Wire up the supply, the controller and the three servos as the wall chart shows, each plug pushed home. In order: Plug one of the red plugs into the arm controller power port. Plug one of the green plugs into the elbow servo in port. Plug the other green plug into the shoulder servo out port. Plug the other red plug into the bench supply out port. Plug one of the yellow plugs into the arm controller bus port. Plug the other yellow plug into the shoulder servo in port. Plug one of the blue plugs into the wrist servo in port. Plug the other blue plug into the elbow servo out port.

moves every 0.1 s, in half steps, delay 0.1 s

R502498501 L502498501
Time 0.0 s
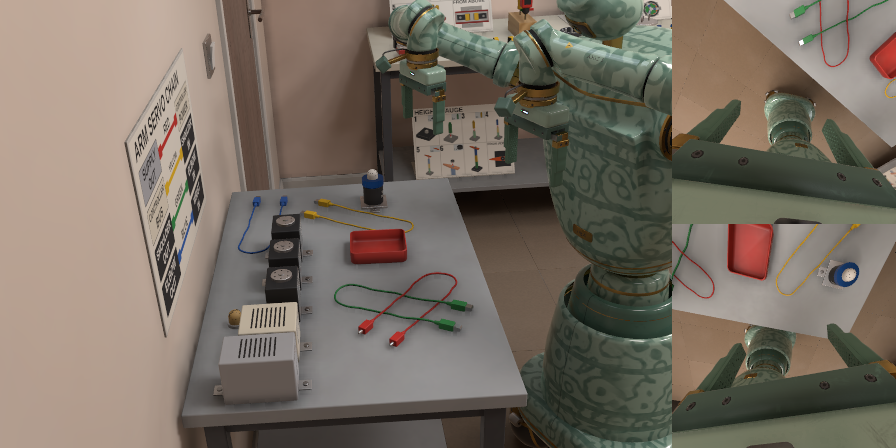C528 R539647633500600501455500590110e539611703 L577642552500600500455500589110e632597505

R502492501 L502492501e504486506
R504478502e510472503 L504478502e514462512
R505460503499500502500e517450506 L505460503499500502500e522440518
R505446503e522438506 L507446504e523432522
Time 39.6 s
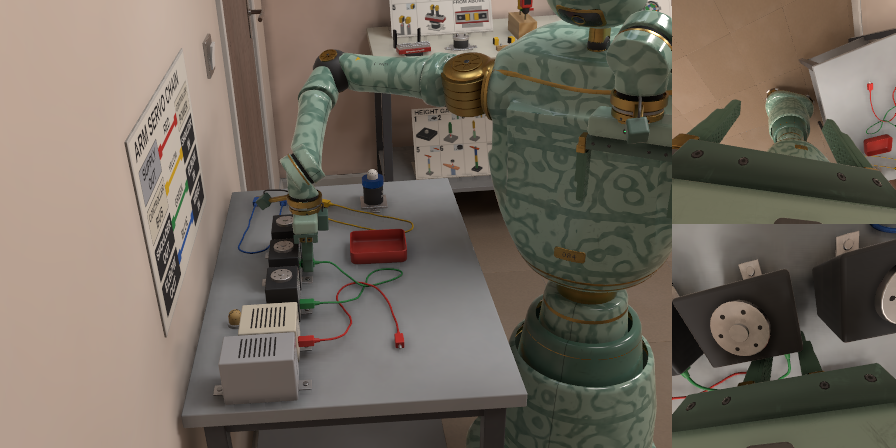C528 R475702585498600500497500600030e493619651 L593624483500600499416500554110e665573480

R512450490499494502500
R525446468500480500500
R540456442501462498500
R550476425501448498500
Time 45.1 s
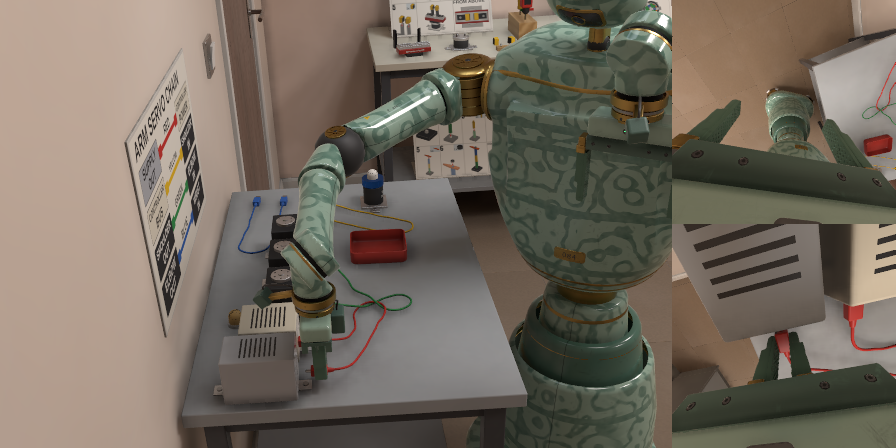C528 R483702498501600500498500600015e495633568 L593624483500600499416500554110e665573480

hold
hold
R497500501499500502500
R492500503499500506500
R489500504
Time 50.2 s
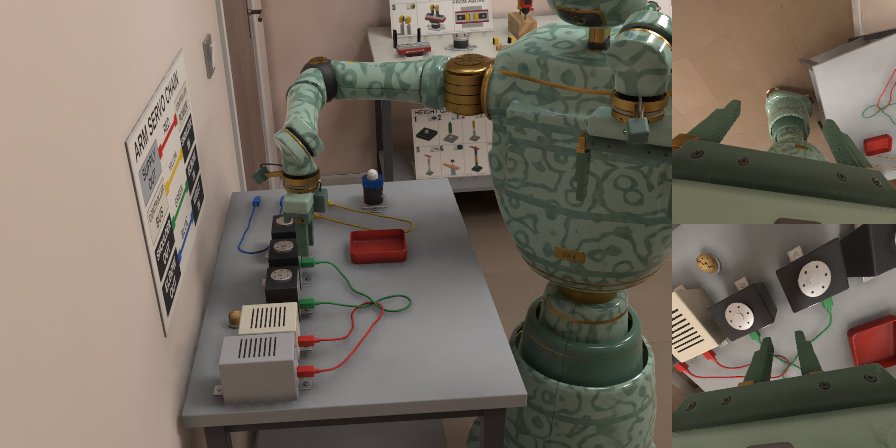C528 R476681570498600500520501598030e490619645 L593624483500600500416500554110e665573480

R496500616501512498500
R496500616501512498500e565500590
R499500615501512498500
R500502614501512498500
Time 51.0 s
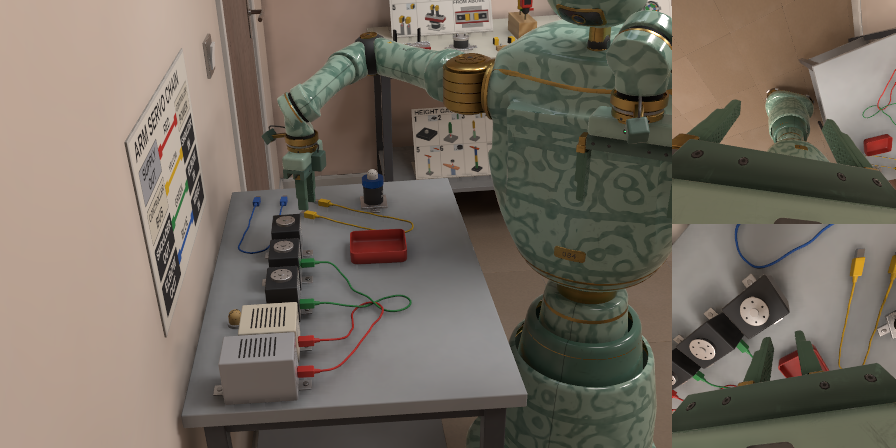C528 R475681615500600500534500594030e516618674 L593624483500600500416500554110e665573480

R498510613501510498500e570508534
R499524611503508499500e563516526
R498542599503508499500e551528518
R500564582500508500500e539534512
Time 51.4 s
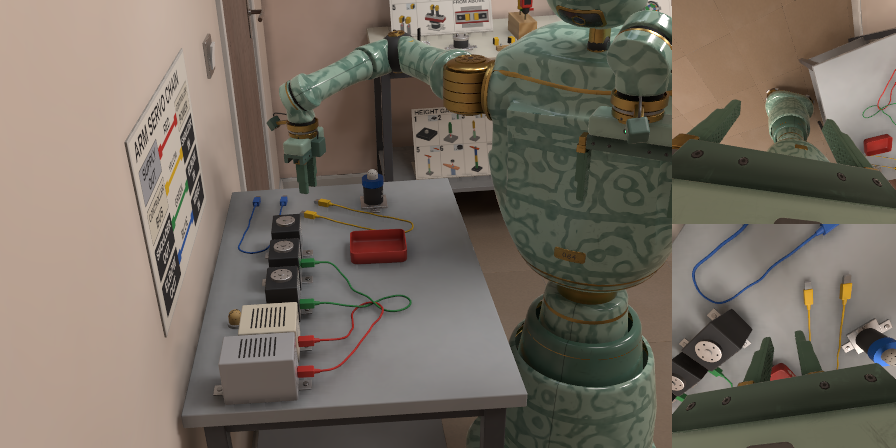C528 R474684641500600500541500591030e534622683 L593624483500600500416500554110e665573480

R499574562500506500500e524538505
R499568542e515536501
R499548524e510530498
R500522509
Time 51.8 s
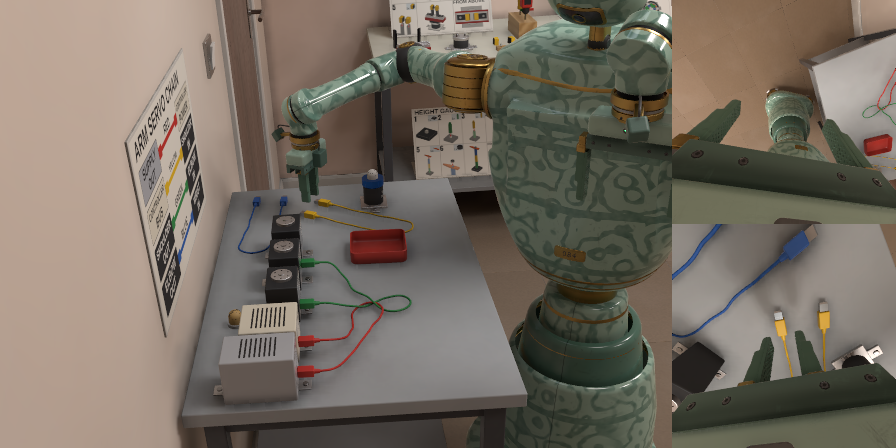C528 R474698653501600500544500590030e538629684 L593624483500600499416500554110e665573480

hold
hold
hold
R498512490500504500500
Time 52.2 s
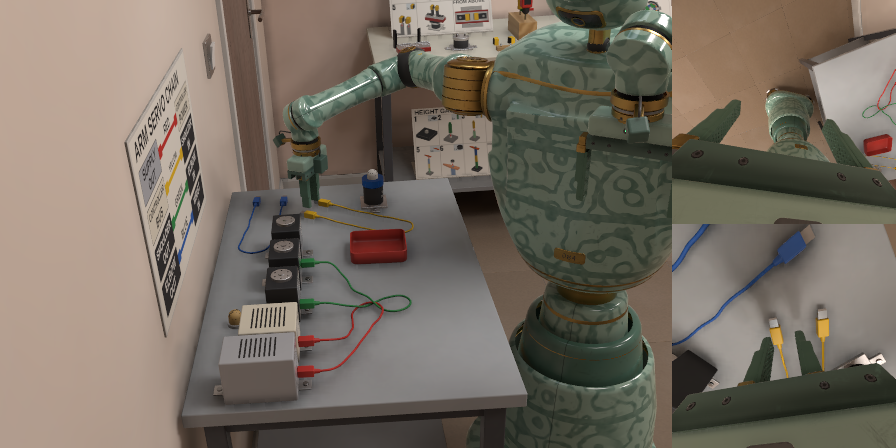C528 R474700653500600500544500590030e538630684 L593624483500600499416500554110e665573480

R497526483500508500500
R498534486
R499532493500504500500
R501520498
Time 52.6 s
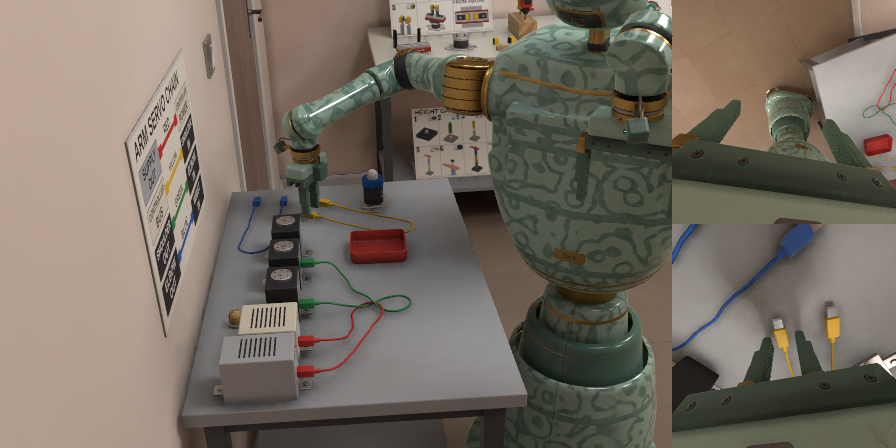C528 R474704651500600500548500588030e536631683 L593624483500600499416500554110e665573480

R501508498
Re504510500
R500498500
hold
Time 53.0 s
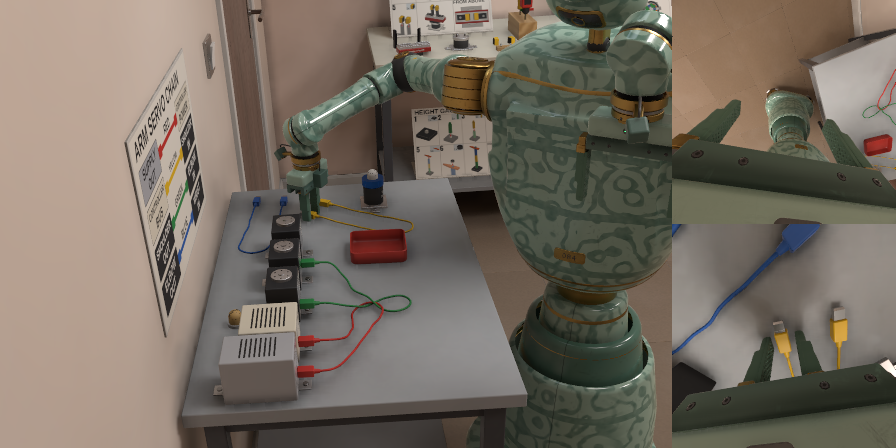C528 R473707650500600500548500588030e536633682 L593624483500600499416500554110e665573480

R502500501500500500470
hold
hold
R500498500
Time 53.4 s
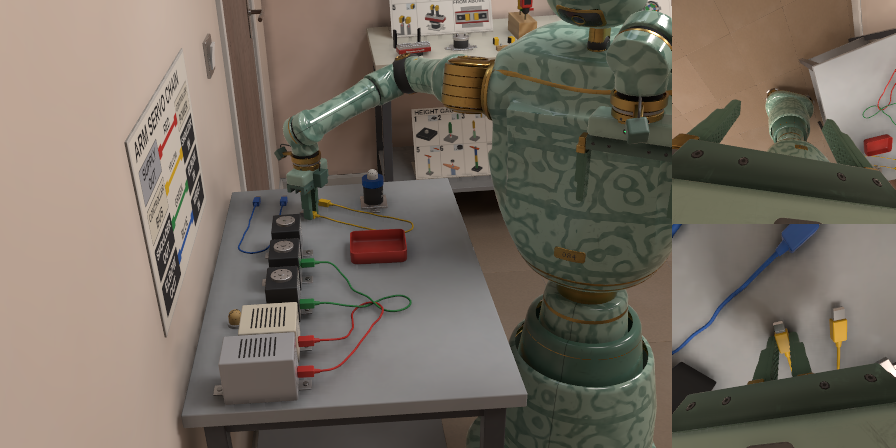C528 R474707650500600500548500588015e536633682 L593624483500600499416500554110e665573480

hold
hold
R500496500
R501472498
R504444493
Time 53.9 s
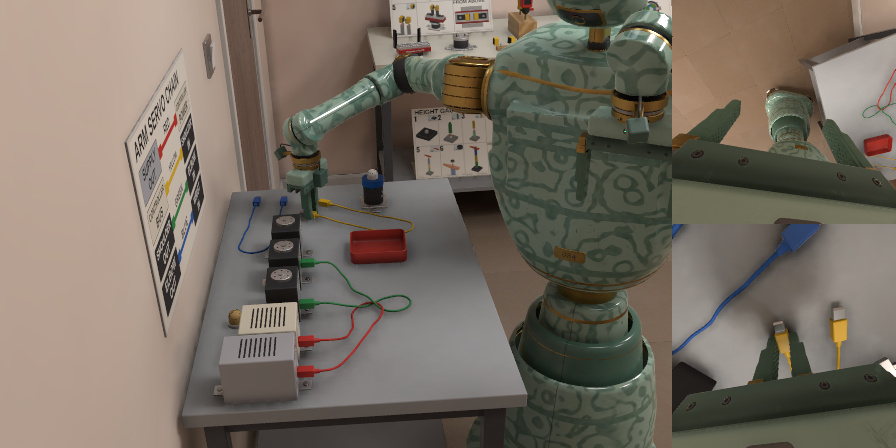C528 R473707650500600500548500587015e536633682 L593624483500600499416500554110e665573480

R511420483502496501500e505462507
R516404472500494500500e507454508
R520398463500492500500e504448506
R524402456501490498500e496448503
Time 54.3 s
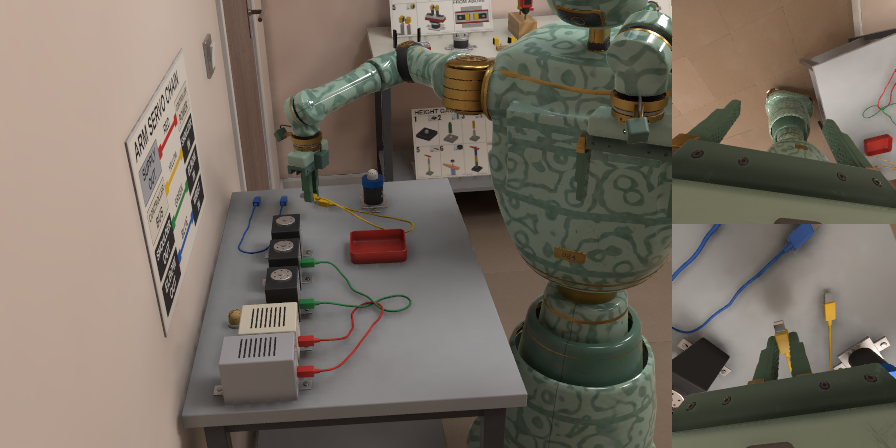C528 R475692647499600500546500589015e537625684 L593624483500600499416500554110e665573480

R530418443499490497500e488454497
R533438427499490497500e479460492
R530464408500488500500e457472483
R521488394500488500500e435486475
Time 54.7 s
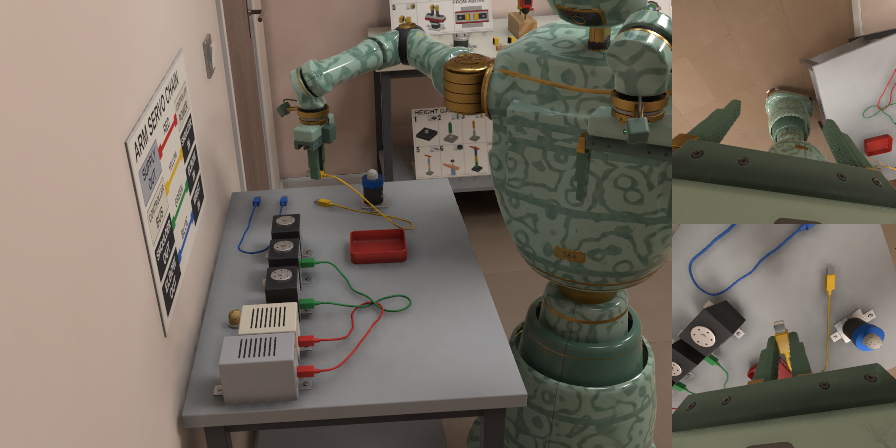C528 R481674635500600501540500592015e535615684 L593624483500600499416501554110e665573480

R513498388498488499500e418492462
R508500388498486499500e410498451
R506500387498486499500e409504444
R506498387498486499500e409508435
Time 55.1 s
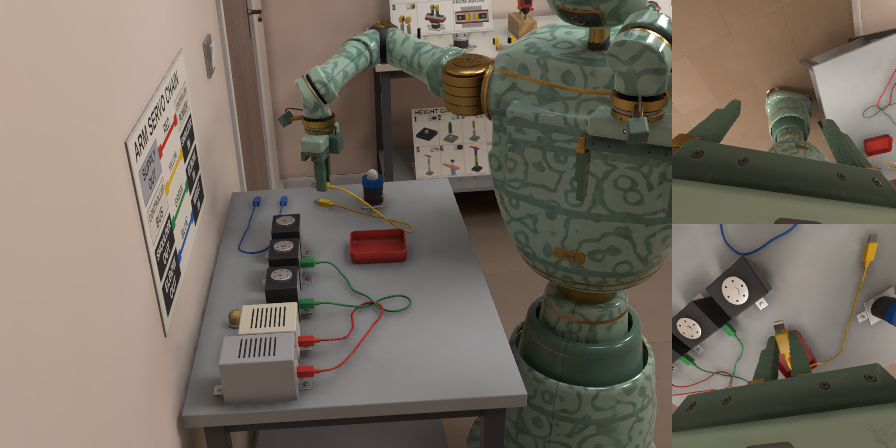C528 R485673610500600501530499595015e514613673 L593624483500600499416501554110e665572480

R506498387498488499500e411512423
R505498386500488500500
R504500388499486502500
R505500389497486501500
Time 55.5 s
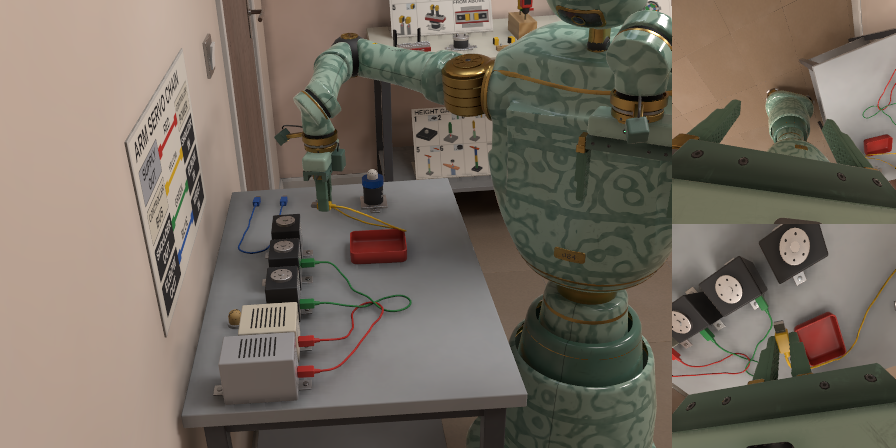C528 R486673586500600501521499598015e496616655 L593624483500600499416501554110e665573480

R505498389497488501500
R505498391500488500500
R505500389499488502500
R505504391497488501500e470512394
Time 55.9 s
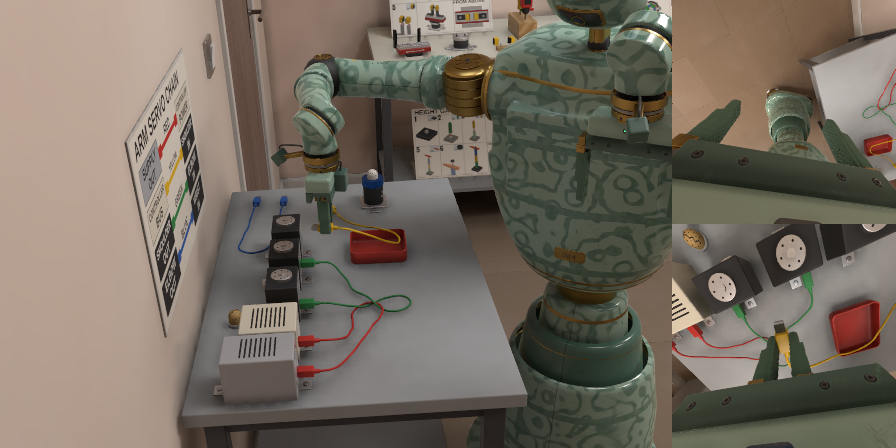C528 R487673566501600501513499599015e487620638 L593624483500600499416501554110e665573480

R505518395497488501500
R503538403499488502500
R504566419499490502500
R500584436497490501500
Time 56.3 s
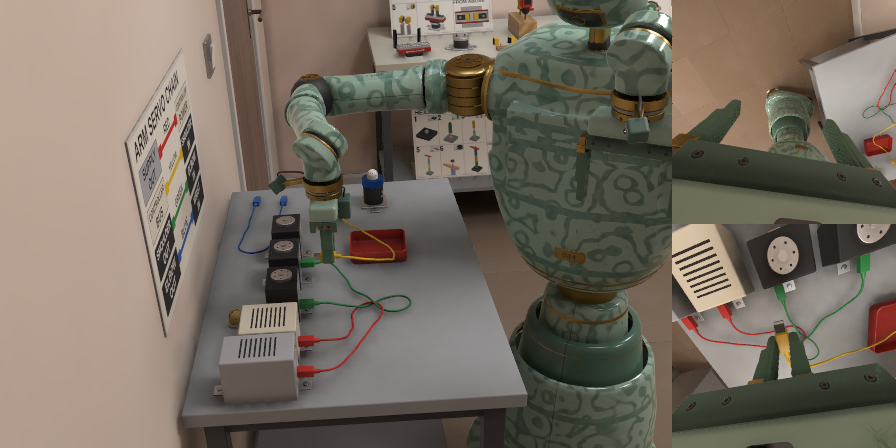C528 R488677544500600501504499600015e482624616 L593624483500600499416501554110e665573480

R493594450497492501500
R485592462497494501500
R474574476499496502500
R465546490
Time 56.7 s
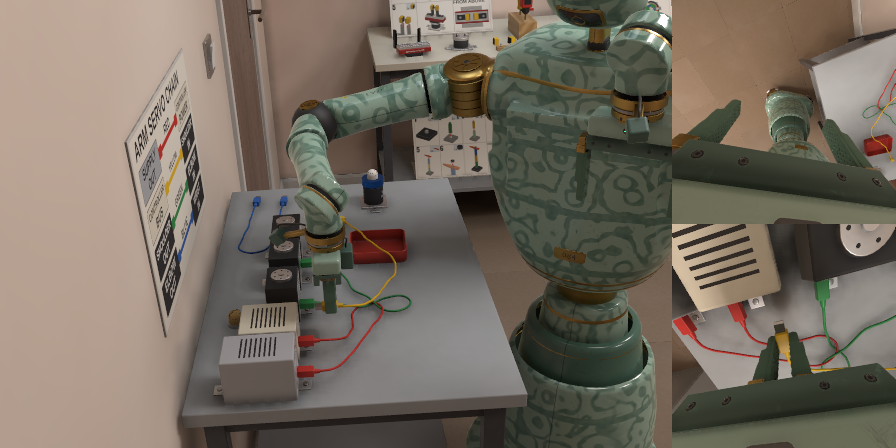C528 R487698531501600501498499600015e483635602 L593624483500600499416500554110e665573480

R472520498
hold
hold
hold
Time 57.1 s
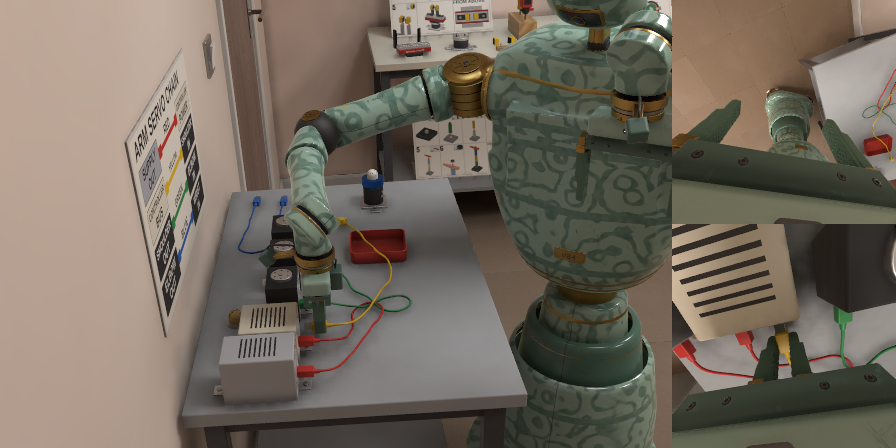C528 R483702530500600501498499600015e484636602 L593624483500600499416500554110e665573480

R499500502
R496500500499500502500
R491500500
R488498501499500502500
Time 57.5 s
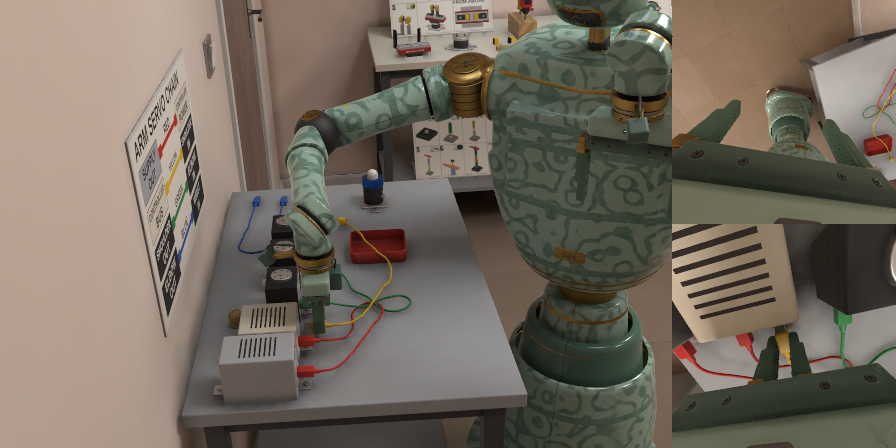C528 R482702530499600500498500600015e483636602 L593624483500600499416500554110e665573480

R488498501
R488498501
R488500501
R488500501
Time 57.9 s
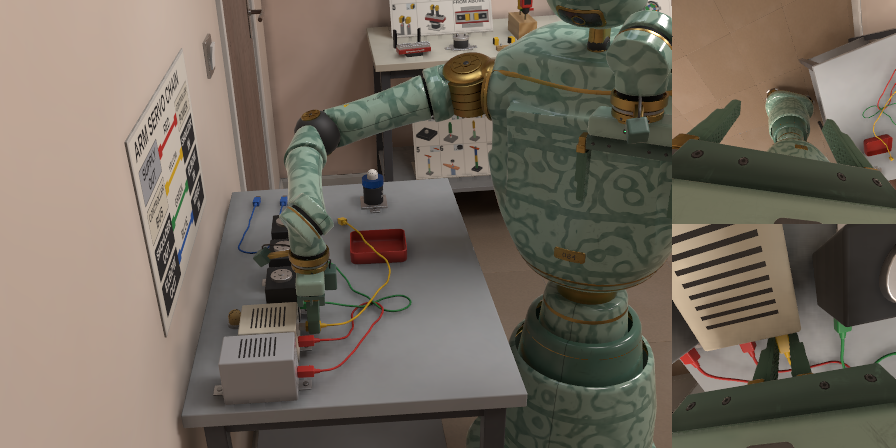C528 R479702530499600500497500600015e483636602 L593624483500600499416500554110e665573480

R487500500
R484500501
R484500501
R481500502
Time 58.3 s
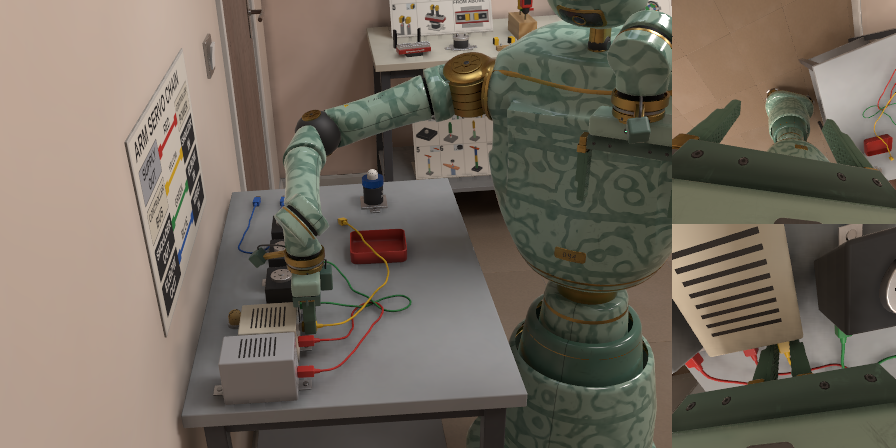C528 R478702530500600500497500600015e484636601 L593624483500600499416500554110e665573480

R479500501
R475500501
R479500503
R472500502
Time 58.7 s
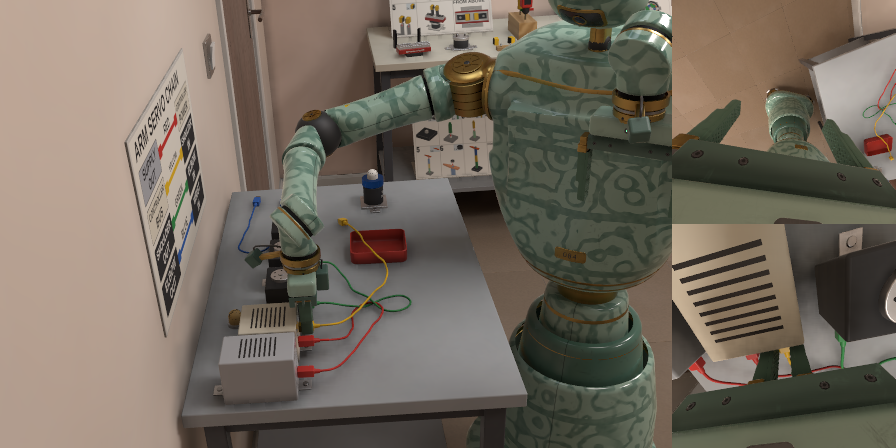C528 R477702530501600500497500600015e484636601 L593624483500600499416500554110e665573480

R468500502
R497502501500500500500
hold
hold
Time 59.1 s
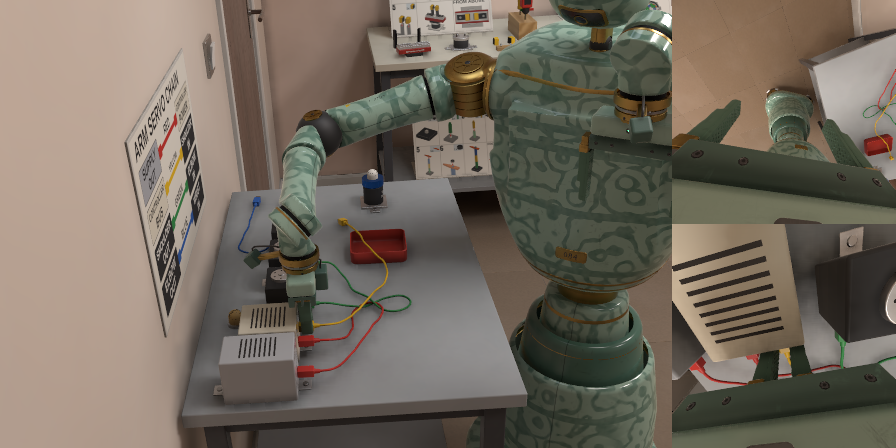C528 R477702530502600500497500600015e484636601 L593624482500600499416500554110e665573480

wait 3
R497502501
R499502502
hold
hold
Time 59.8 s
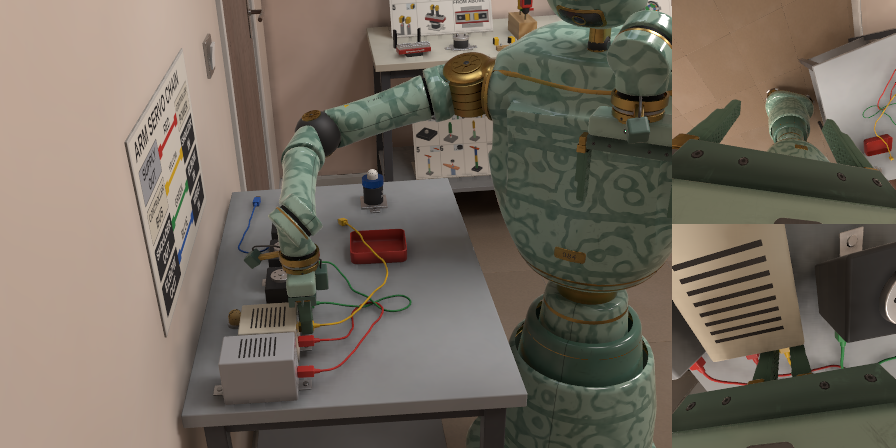C528 R477702530502600500497500600015e484636601 L593624483500600499416500554110e665573480

hold
R499502502500500500515
hold
hold
hold
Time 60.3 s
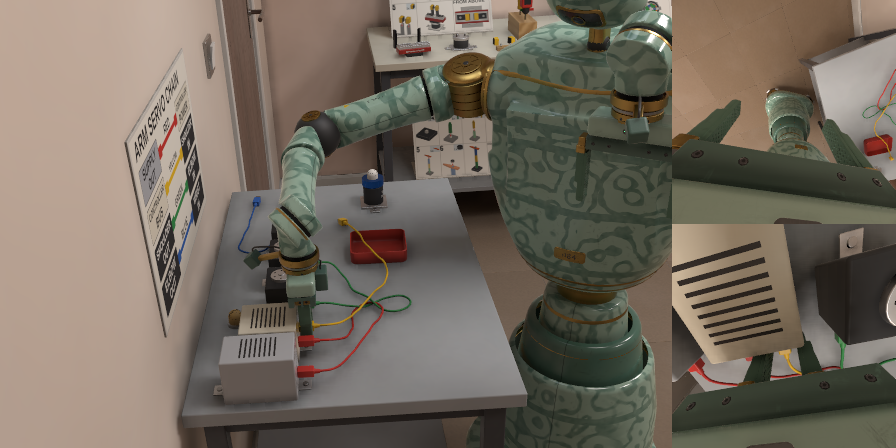C528 R477702530502600500497500600030e484636601 L592624483500600499416500554110e665573480

R502484501
R504458502
R505432513500506500500
R506416532500514500500
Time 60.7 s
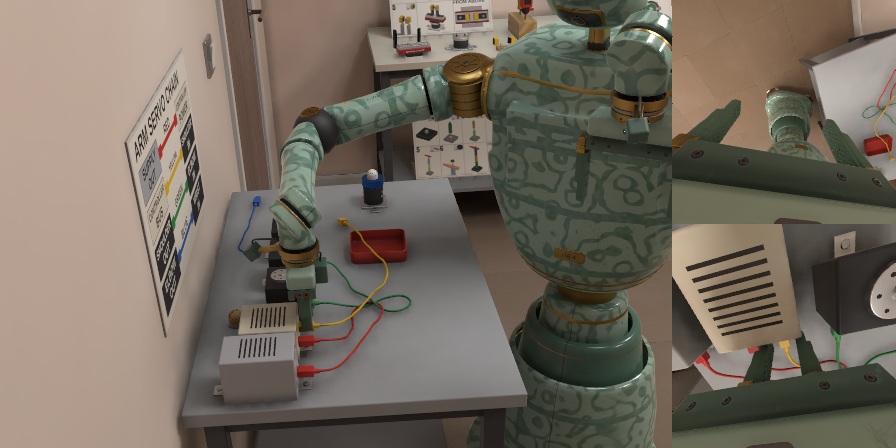C528 R477695531502600500499500600030e483633603 L593624482500600500416500554110e665573480

R511424559500522500500
R513448587501528498500
R515474605503532499500
R516488613503534499500
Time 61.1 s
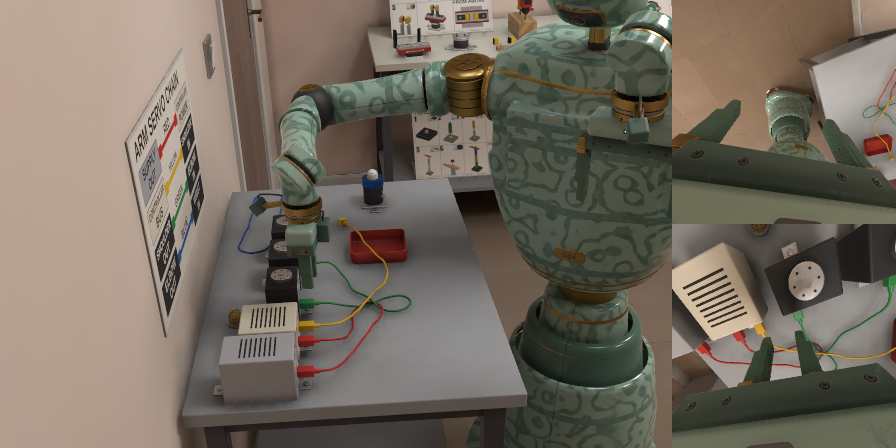C528 R479683547501600500517500599030e482626620 L593624483500600500416500554110e665573480

R518496613504536497500
R518498613502538496500
R518500613501540498500
R518500613503540499500
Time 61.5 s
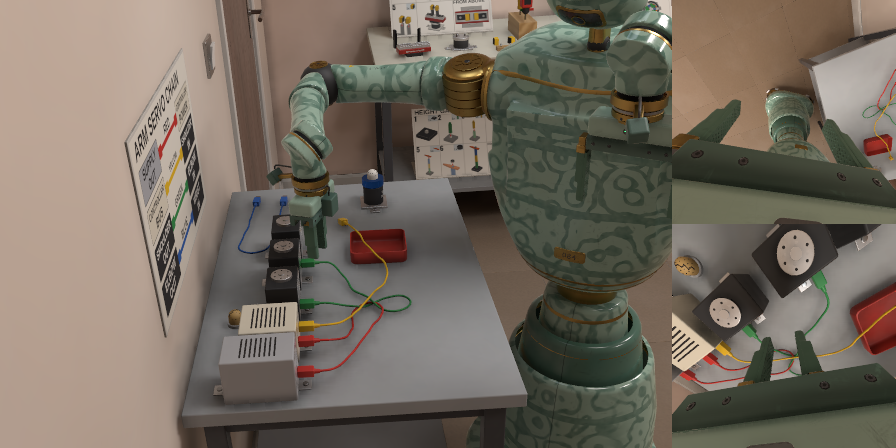C528 R483682570502600500543500590030e488620642 L593624483500600500416500554110e665573480

R518500613503540499500
R518500613503542499500
R518500613501542498500e575468588
R518498613501540498500e585470586
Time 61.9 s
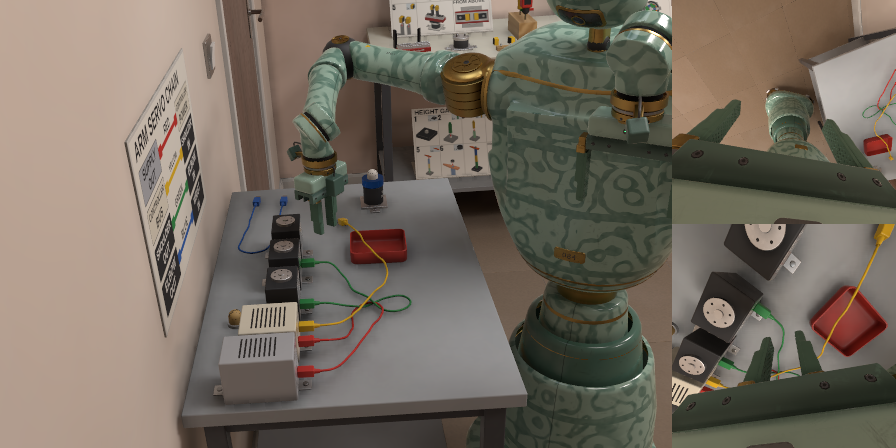C528 R486682590502600500565499576030e498615658 L593624483500600500416500554110e665573480

R518498613501540498500e593470579
R518500613503538499500e596470567
R517506611503536499500e596476558
R517514606501534498500e594486549
